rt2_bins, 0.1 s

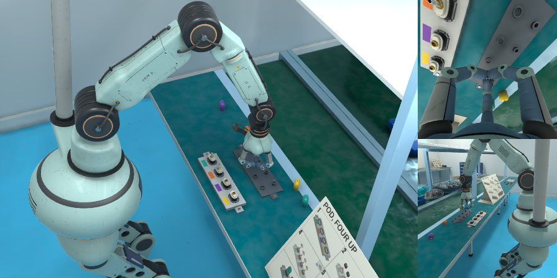R 445 -87 63, 0 0 -100, 100 -3 0, 3, tips 0 -9 132, 8 4 132, -9 5 132. Base. Camera -189 -1161 1348, 29 67 -69, 92 -39 1

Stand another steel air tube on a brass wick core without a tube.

0 110 127 128 128 128 128 255 128 128 128 128 128 128 128 128 128 128 128 128
